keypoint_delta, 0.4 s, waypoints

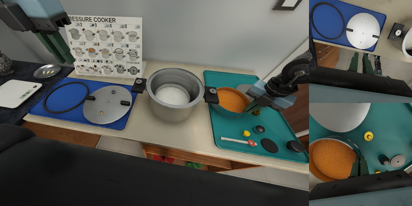R 403 373 242, 0 100 1, 64 1 -77, 3. L -241 151 264, 0 100 0, 98 0 -17, 14. Base. Camera 422, 0 80 60, 100 0 0

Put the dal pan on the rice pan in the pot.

R500479500503500497497500503 L500500500500500500500500500 B500500500
